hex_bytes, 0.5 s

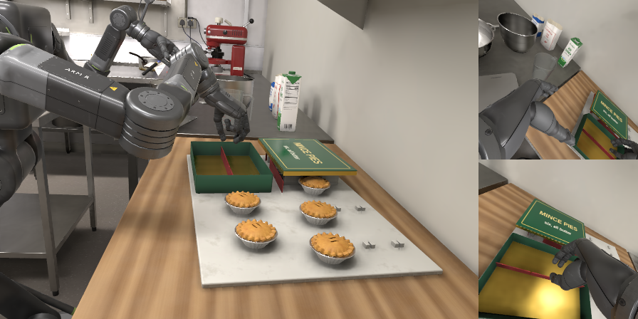R -8 263 943, 0 99 16, 100 0 -2, 18, tips 15 30 125, 24 63 125, 6 64 126, -10 41 65, -22 39 59. L -196 101 1252, 62 53 -57, -50 -29 -82, 96, tips 15 12 123, 21 -106 124, 4 -106 125, -13 -107 122, -28 -104 102. Base. Camera 375, 2 33 95, 100 -7 0

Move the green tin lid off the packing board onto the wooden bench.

8DD79A826829815747CFE8008008008008008008008008008008008008008008008057FE808800800800000800800800800800800800800800800800800800800800842897739
